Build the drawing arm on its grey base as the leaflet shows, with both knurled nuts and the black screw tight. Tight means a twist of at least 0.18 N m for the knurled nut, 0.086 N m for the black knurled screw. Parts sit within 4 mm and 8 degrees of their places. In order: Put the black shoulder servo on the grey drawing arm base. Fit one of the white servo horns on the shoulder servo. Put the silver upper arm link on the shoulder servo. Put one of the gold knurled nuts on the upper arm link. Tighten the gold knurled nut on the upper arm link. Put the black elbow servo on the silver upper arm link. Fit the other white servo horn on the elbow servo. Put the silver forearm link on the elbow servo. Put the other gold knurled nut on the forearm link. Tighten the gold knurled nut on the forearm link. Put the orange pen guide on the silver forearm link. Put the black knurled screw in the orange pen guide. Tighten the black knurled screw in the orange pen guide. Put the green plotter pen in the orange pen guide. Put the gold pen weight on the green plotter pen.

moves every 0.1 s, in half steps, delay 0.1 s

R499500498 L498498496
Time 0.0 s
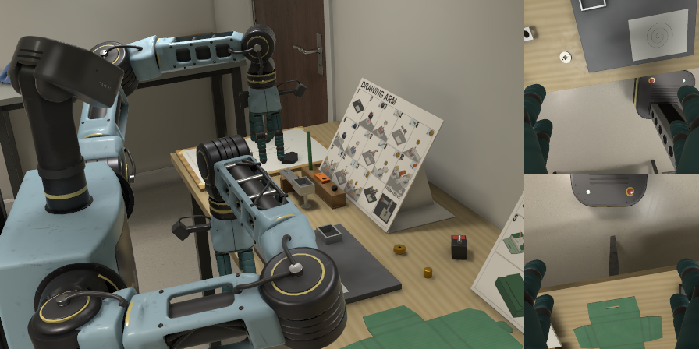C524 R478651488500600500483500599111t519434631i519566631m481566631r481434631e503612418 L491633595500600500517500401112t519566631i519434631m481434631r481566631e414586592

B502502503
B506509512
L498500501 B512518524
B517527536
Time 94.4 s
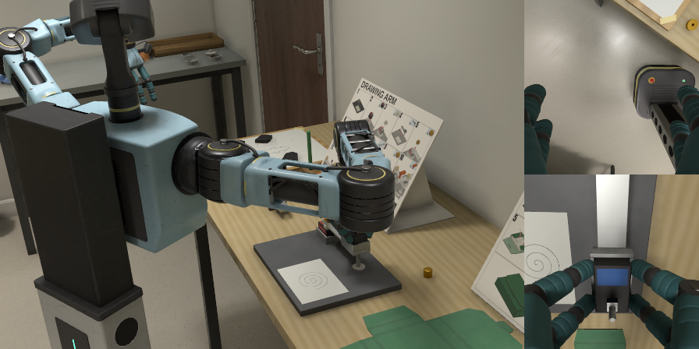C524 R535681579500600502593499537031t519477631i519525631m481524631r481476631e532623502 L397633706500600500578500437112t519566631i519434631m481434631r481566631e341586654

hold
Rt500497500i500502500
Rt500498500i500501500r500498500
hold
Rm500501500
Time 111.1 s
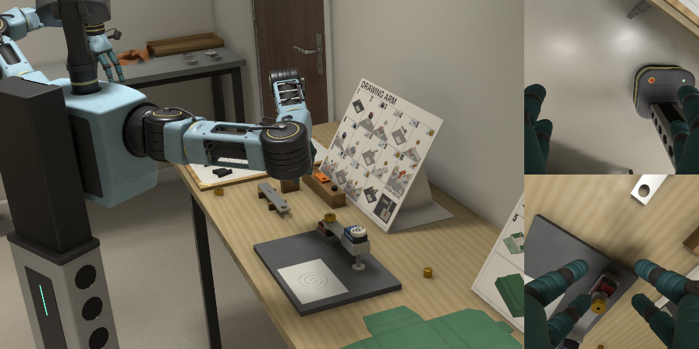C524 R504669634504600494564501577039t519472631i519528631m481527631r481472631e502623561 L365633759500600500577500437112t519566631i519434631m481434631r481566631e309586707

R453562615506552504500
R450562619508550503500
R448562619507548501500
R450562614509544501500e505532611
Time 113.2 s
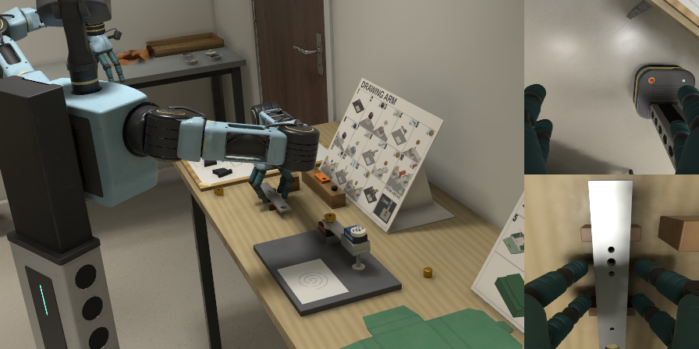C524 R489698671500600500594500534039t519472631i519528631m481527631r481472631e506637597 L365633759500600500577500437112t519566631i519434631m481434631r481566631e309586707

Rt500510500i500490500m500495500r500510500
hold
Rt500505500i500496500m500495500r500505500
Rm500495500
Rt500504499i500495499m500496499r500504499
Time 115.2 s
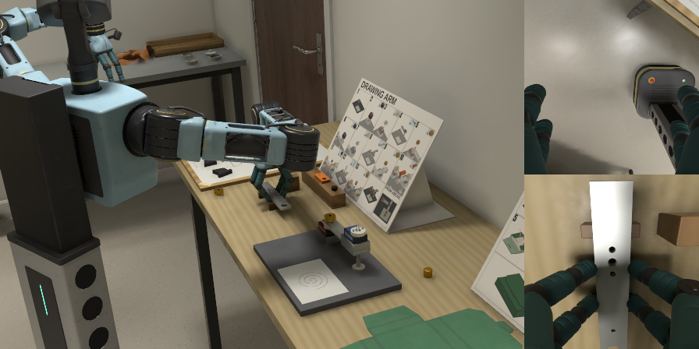C524 R490693668500600500596500529024t519481631i519521631m481521631r481481631e507635594 L365633759500600500577500437112t519566631i519434631m481434631r481566631e309586707

R530440405500548500500
R542446383500556500500
R552450372500556500500
R557454368498556501500
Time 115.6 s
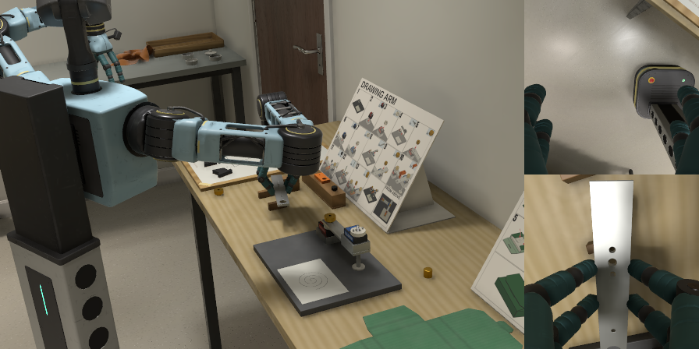C524 R496685651500600501600500500024t519481630i519521631m481521631r481481631e506630574 L365633759500600500577500437112t519566631i519434631m481434631r481566631e309586707

R559458367498556501500
R560460369498560501500
R558460369498562501500
R556462370498564501500
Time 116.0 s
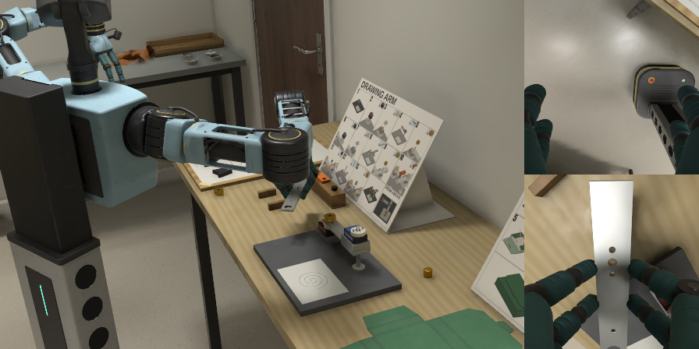C524 R508677625500600501592500460024t519481630i519521631m481521631r481481631e497622551 L365633759500600500577500437112t519566631i519434631m481434631r481566631e309586707

R556462370498566501500e428474411
R556464370498566501500e424480421
R555464373498568501500
R552468372498568501500
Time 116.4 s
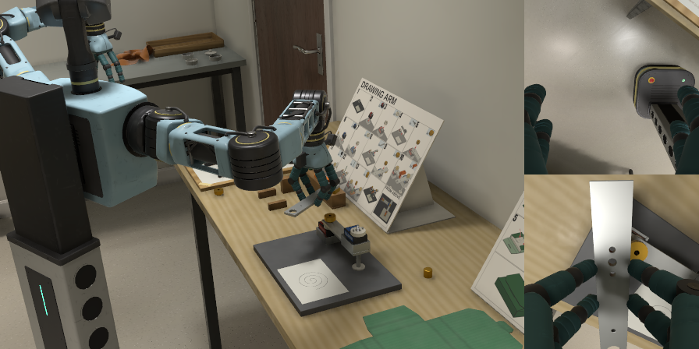C524 R519670602500600501568501427024t519481630i519521631m481521631r481481631e483617536 L365633759500600500577500437112t519566631i519434631m481434631r481566631e309586707

R553470374497566499500
R549482384497560499500
R541492402497552499500
R525500435500534500500
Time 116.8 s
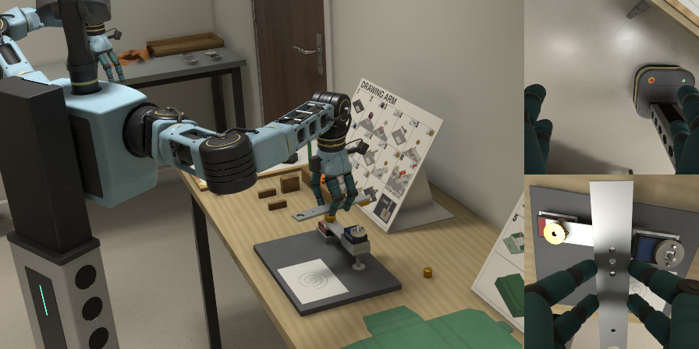C524 R526668584500600500542501409024t519481630i519521631m481521631r481481631e473615529 L365633759500600500577500437112t519566631i519434631m481434631r481566631e309586707

hold
hold
hold
hold
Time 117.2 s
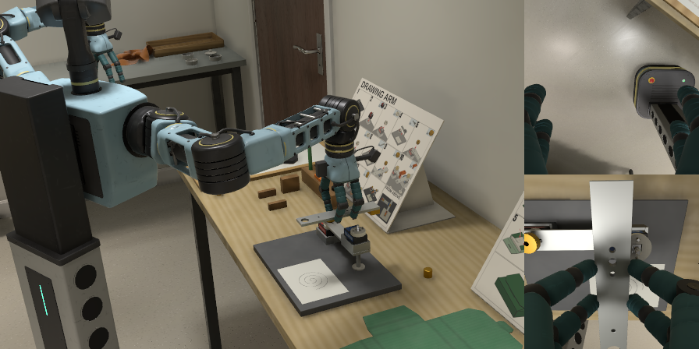C524 R528668581499600501535501406024t519481630i519521631m481521631r481481631e472614528 L365633759500600500577500437112t519566631i519434631m481434631r481566631e309586707

R497498499499500498500
R498498496
R505504485499500498500
R510510472498498496500e491506495
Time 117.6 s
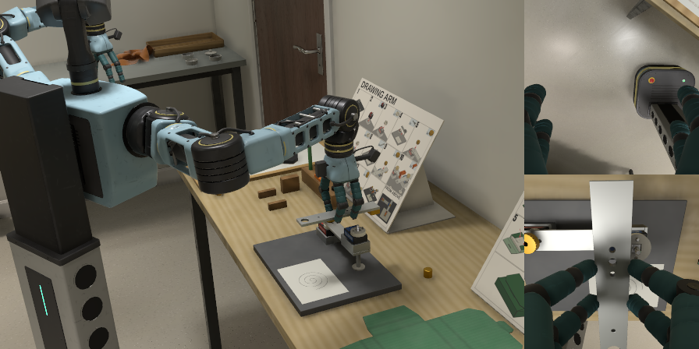C524 R529669579500600500535500406024t519481630i519521631m481521631r481481631e472614528 L365633759500600500577500437112t519566631i519434631m481434631r481566631e309586707

R511516465
R509516466498498496500
R505516476498500496500
R502514490
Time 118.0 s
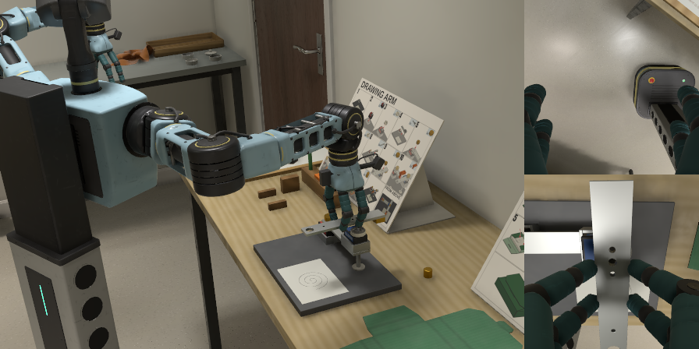C524 R531672574502600499536498407024t519481630i519521631m481521631r481481631e470615527 L365633759500600500577500437112t519566631i519434631m481434631r481566631e309586707

R498512496
R497512499
R497512499
R497514499
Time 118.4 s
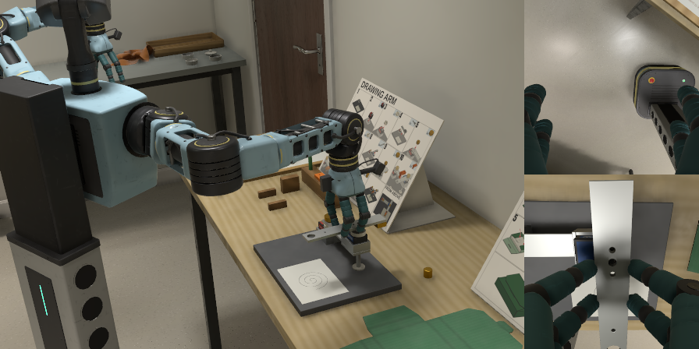C524 R530674574502600499536498407024t519481631i519521631m481521631r481481631e469615527 L365633759500600500577500437112t519566631i519434631m481434631r481566631e309586707

R497512499500496500500
R499510498500494500500
hold
hold
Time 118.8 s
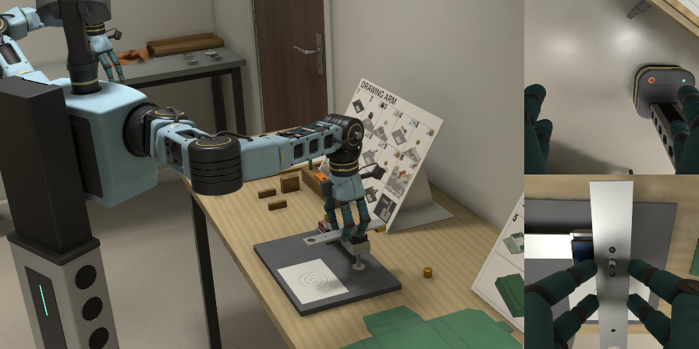C524 R531676574502600499538498408024t519481630i519521631m481521631r481481631e470615527 L365633759500600500577500437112t519566631i519434631m481434631r481566631e309586707

hold
Rt500506499i500489497m500490497r500510497
R497500499t500499500i500499500m500499500r500499500
Rt500498500i500502500m500502500r500498500
Rt500496500i500504500m500504500r500496500
R499500498t500496500i500504500m500504500r500496500
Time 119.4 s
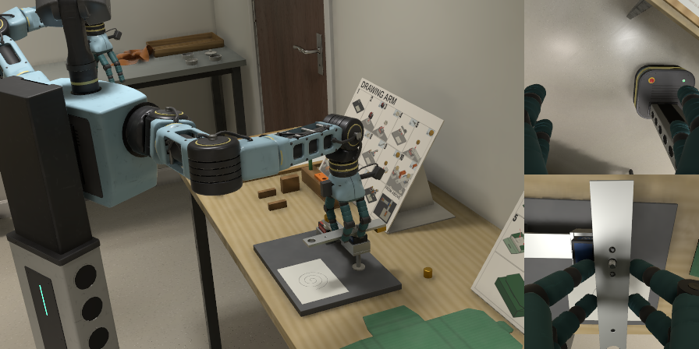C524 R530676574502600499538498408029t519478631i519524631m481524631r481478631e470615527 L365633759500600500577500437112t519566631i519434631m481434631r481566631e309586707

Rt500497500r500497500
Rt500498500m500501500r500497500
Rt500498500
hold
Rr500499500
hold
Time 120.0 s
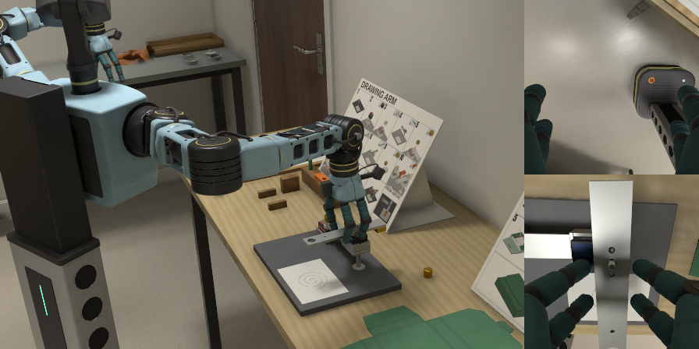C524 R531676574502600499538498408036t519474631i519526631m481526631r481474631e470615527 L365633759500600500577500437112t519566631i519434631m481434631r481566631e309586707

hold
R497476499
R494454502500498500500
R478446525500486500500
R459452552499470503500
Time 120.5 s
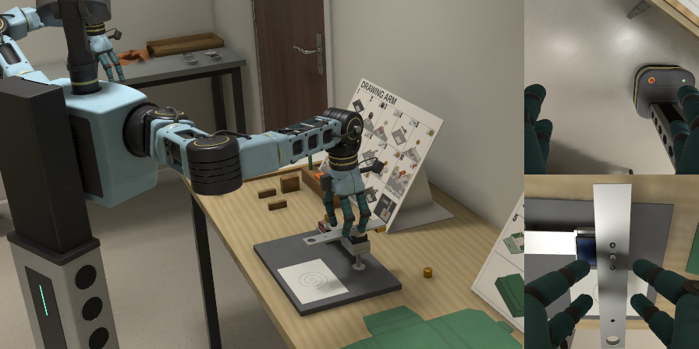C524 R529670575503600499541498409036t519474631i519526631m481526631r481474631e469614527 L365633759500600500577500437112t519566631i519434631m481434631r481566631e309586707

R435470584499452503500e519508509
R420488603500442504500e530510515
R411504613500436504500e542512522
R408514617500436504500e559514536
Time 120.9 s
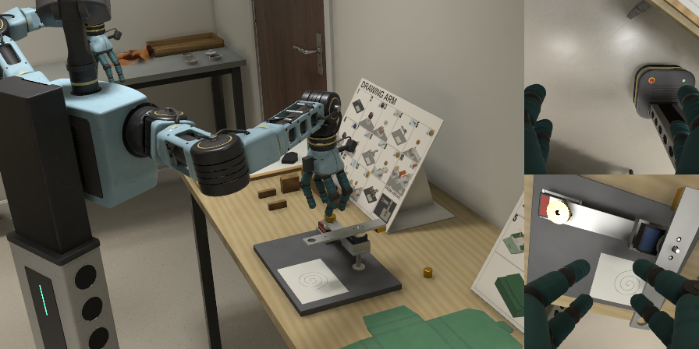C524 R517667592502600498568498427036t519474631i519526631m481526631r481474631e474615529 L365633759500600500577500437112t519566631i519434631m481434631r481566631e309586707

R407520619500438504500
R407524619499440503500
R407526619499440503500
R407528619500440504500
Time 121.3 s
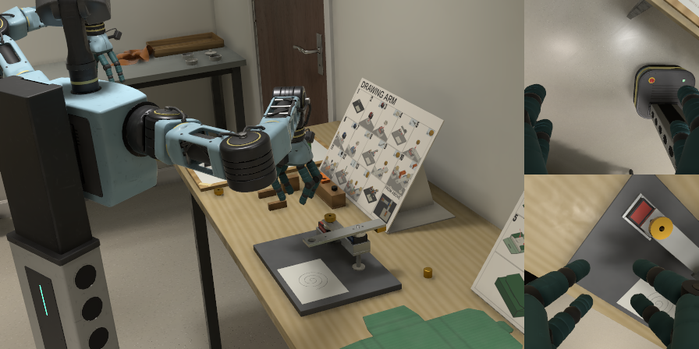C524 R501671614501600497590497457036t519474631i519526631m481526631r481474631e488618540 L365633759500600500577500437112t519566631i519434631m481434631r481566631e309586707

R410530620500442504500
R410530622499442503500
R413530623499442503500
R413532623499442503500
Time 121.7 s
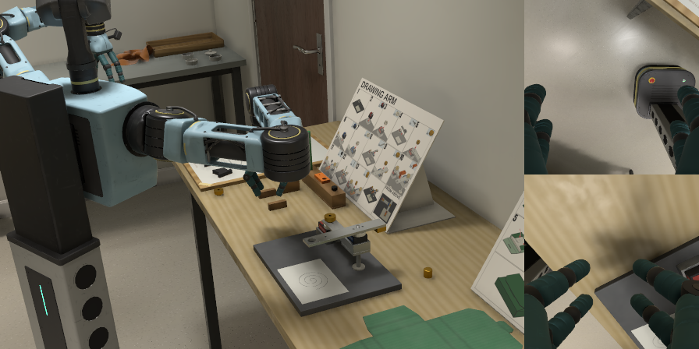C524 R485676635501600495600499492036t519474631i519526631m481526631r481474631e504625564 L365633759500600500577500437112t519566631i519434631m481434631r481566631e309586707

R416534624499442503500
R416534626500440500500e512536673
R418534625500440500500
R421534627500440500500
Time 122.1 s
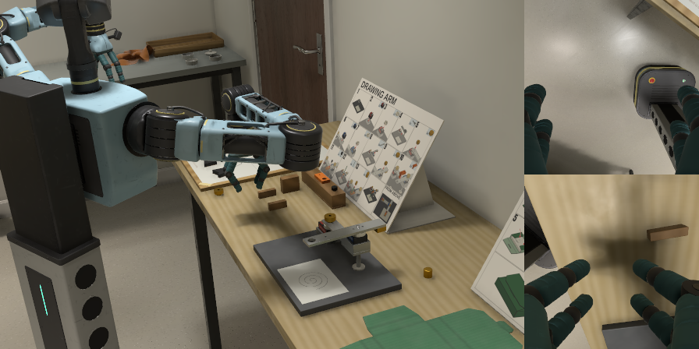C524 R471682658502600493596500528036t519474631i519526631m481526631r481474631e507633595 L365633759500600500577500437112t519566631i519434631m481434631r481566631e309586707

R423538626500442500500
R426540622500442500500
R434544606500450500500
R445542586502458499500
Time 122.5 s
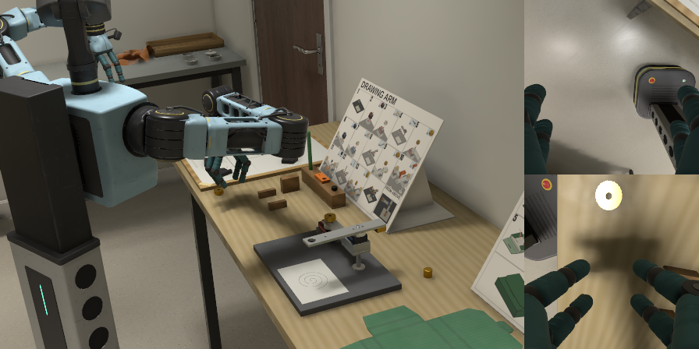C524 R458689680505600492581501559036t519474631i519526631m481526631r481474631e498637621 L365633759500600500577500437112t519566631i519434631m481434631r481566631e309586707

R466530553504474498500
hold
R495504504504496500500
hold
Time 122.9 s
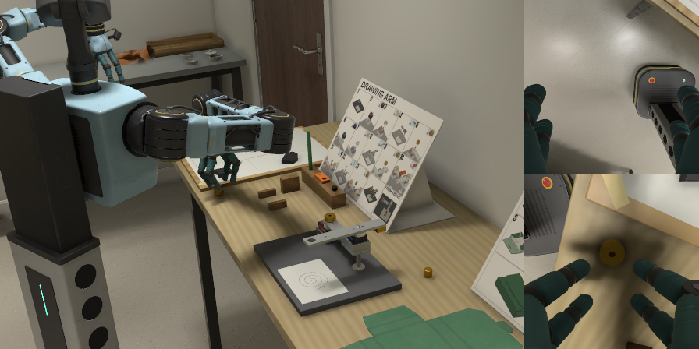C524 R454693687506600494574500568036t519474631i519526631m481526631r481474631e494638627 L365633759500600500577500437112t519566631i519434631m481434631r481566631e309586707

hold
R502520499e500500500
R502538499
R501544497
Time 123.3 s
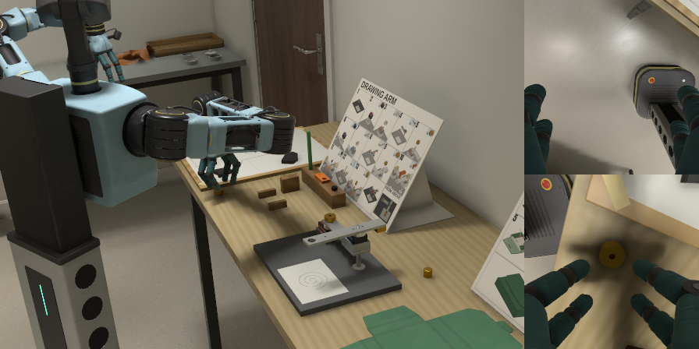C524 R454696687506600494574500568036t519474631i519526631m481526631r481474631e494639627 L365633759500600500577500437112t519566631i519434631m481434631r481566631e309586707

R500536496501500502500
R501522497
hold
hold
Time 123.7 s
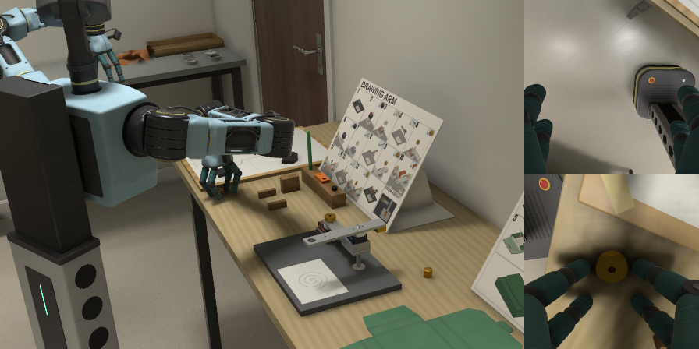C524 R454701687505600494574500568036t519474631i519526631m481526631r481474631e494641627 L365633759500600500577500437112t519566631i519434631m481434631r481566631e309586707

Rt500505500i500495500m500495500r500505500
hold
Ri500495500m500495500
Rt500505500i500495500m500495500r500505500
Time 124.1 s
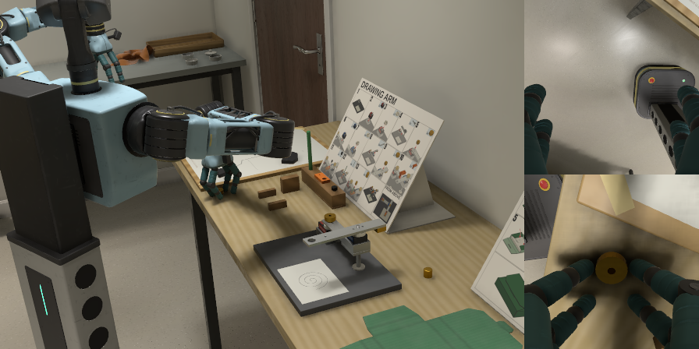C524 R454701687505600494574500568028t519478631i519522631m481522631r481478631e494641627 L365633759500600500577500437112t519566631i519434631m481434631r481566631e309586707

Ri500495500m500495500r500504500
Rt500501500i500498500m500499500r500501500
Rt500503499i500493498m500495499r500505499
Rt500505499i500491497m500493498r500507498
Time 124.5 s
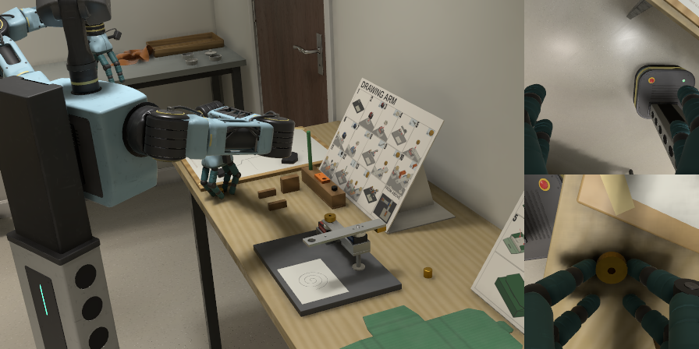C524 R454701687505600494574500568022t519480631i519519631m481517631r481482631e494641627 L365633759500600500577500437112t519566631i519434631m481434631r481566631e309586707

Rt500506499i500490497m500492498r500508498
Rt500506498m500494498
Rt500506498
hold
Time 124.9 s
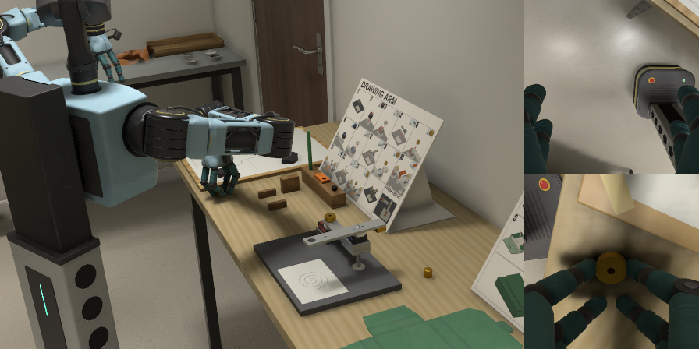C524 R454701687505600494574500568021t519481631i519519631m481511629r481488629e494641627 L365633759500600500577500437112t519566631i519434631m481434631r481566631e309586707

hold
R505474487500490500500
R515452474500478500500
R533440449500456500500
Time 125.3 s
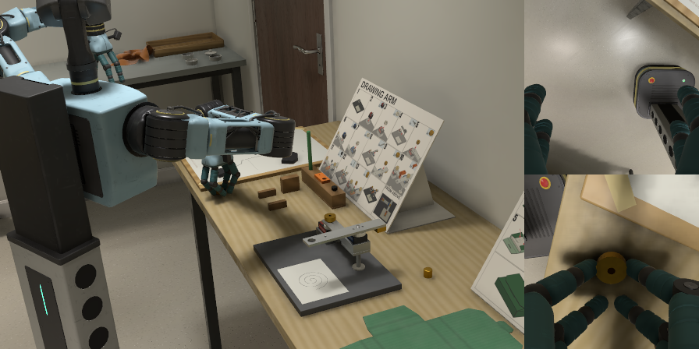C524 R455698685505600495570500572021t519481631i519519631m481510628r481489629e495639625 L365633759500600500577500437112t519566631i519434631m481434631r481566631e309586707

R553444424500434500500
R568450404500420500500
R577456394499414498500
R582460392497414499500
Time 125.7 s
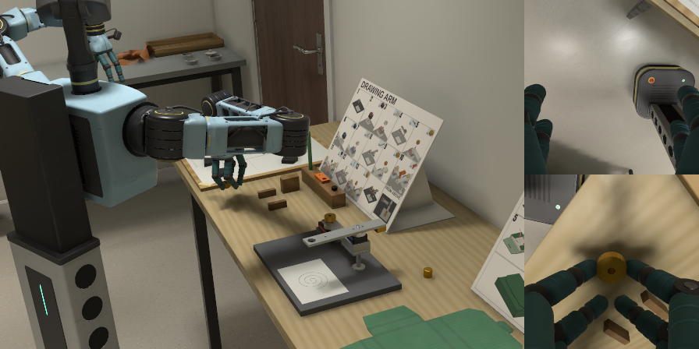C524 R466688671507600499532499595021t519481631i519519631m481510628r481489629e504633608 L365633759500600500577500437112t519566631i519434631m481434631r481566631e309586707

R584464391497414499500e528460354
R586464390497416499500
R585466388497418499500
R585466388497418499500
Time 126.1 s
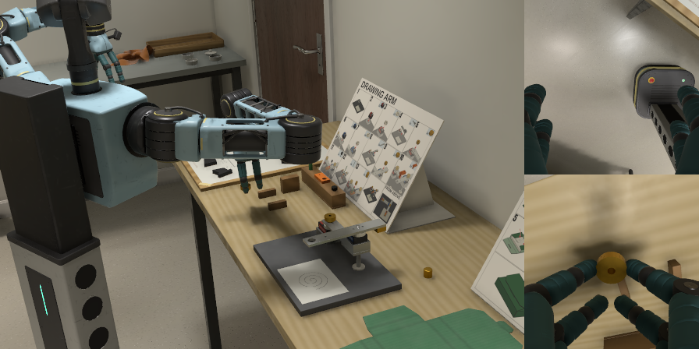C524 R481682652508600503480499598021t519481631i519519631m481510628r481489629e507627580 L365633759500600500577500437112t519566631i519434631m481434631r481566631e309586707

R585466388497418499500
R585466388497418499500
R585466386497418499500
R585466386497418499500
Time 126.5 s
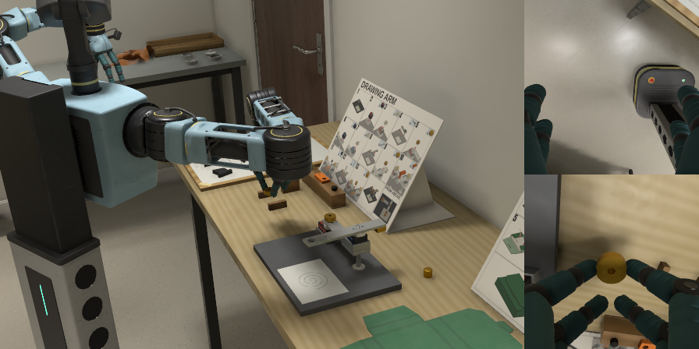C524 R496676632505600506435499576021t519481631i519519631m481510628r481489629e498622552 L365633759500600500577500437112t519566631i519434631m481434631r481566631e309586707

R584466385497420499500
R584466385497420499500
R584468385499420498500e429494434
R584468385499420498500e440502451
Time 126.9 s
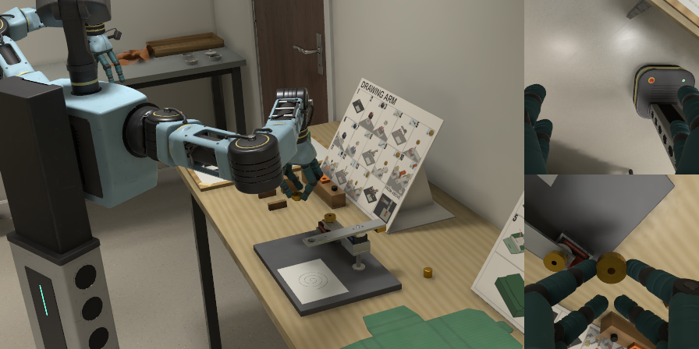C524 R513669610502600508404499529021t519481631i519519631m481510628r481489629e484619536 L365633759500600500577500437112t519566631i519434631m481434631r481566631e309586707

R584468385499420498500e452506464
R584470385497420499500
R581474388497422499500
R574484397499430498500
